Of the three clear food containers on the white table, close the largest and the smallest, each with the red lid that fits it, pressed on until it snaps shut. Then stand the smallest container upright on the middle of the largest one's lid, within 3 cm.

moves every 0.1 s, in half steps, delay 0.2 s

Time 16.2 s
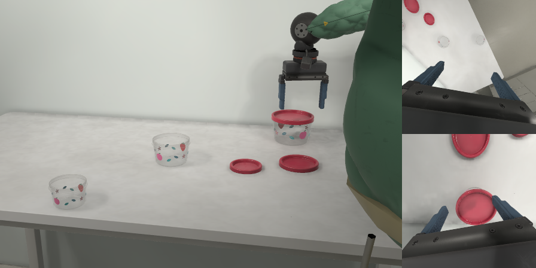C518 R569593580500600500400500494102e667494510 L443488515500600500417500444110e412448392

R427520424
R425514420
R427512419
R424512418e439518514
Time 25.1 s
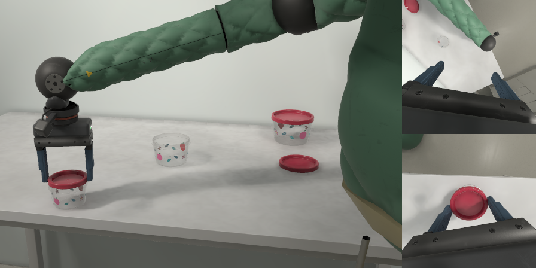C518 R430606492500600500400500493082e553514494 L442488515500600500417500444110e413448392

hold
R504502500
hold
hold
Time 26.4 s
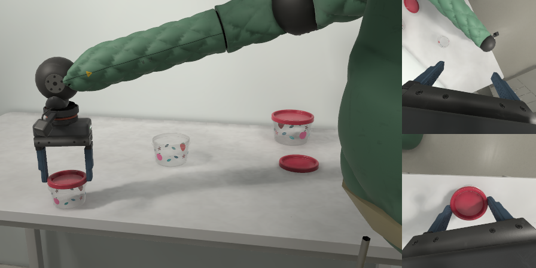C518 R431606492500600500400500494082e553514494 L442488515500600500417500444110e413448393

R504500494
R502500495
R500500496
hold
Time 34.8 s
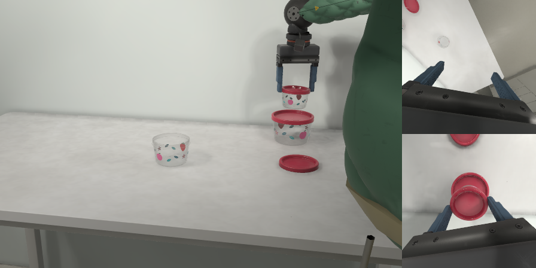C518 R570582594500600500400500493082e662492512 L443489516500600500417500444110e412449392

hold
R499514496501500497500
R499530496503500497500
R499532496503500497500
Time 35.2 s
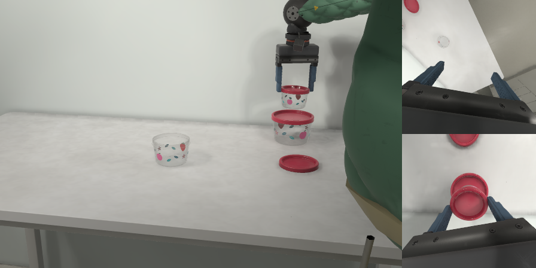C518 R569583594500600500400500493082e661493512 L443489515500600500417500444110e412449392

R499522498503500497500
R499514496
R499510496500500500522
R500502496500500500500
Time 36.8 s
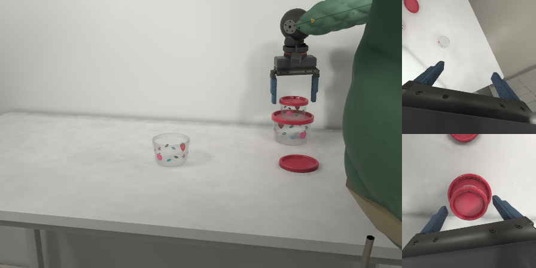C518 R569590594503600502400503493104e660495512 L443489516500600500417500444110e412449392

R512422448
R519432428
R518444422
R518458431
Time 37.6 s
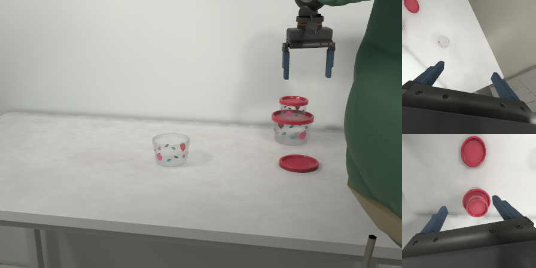C518 R574568575503600502400503493104e678485506 L443488515500600500417500444110e412449392

R500496496
hold
hold
hold
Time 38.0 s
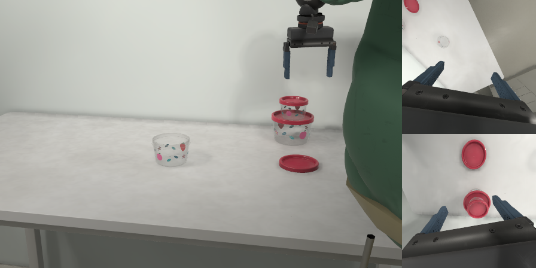C518 R574568575503600502400503493104e678485506 L443489516500600500417500444110e412449392

hold
hold
hold
hold
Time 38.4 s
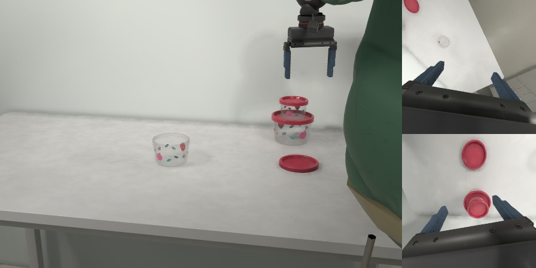C518 R574568574503600502400503494104e678485506 L443489516500600500417500444110e412449392

hold
hold
hold
hold
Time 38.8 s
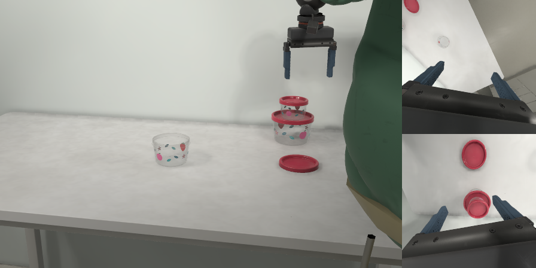C518 R574568574503600502400503493104e678485506 L443489516500600500417500444110e412449392

done
